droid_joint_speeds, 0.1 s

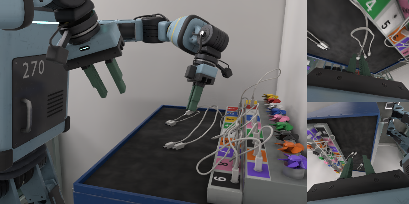R joints 110 68 -89 130 -77 67 -33, 363 -196 198, 22 45 -87, -96 -5 -27, 30. L joints 100 26 -98 75 -63 80 -113, 494 98 93, -23 -31 -92, 40 -89 20, 11. Torso joints 518. Base. Camera 575 -730 310, -22 94 -24, 97 23 0

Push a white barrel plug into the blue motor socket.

[0.01, 0.00, 0.01, 0.00, 0.00, 0.01, 0.01, 0.73, 0.48, 0.10, -0.37, 0.36, -0.82, -0.76, -0.25, 1.00, -0.002, 0.000, 0.000, 0.00]
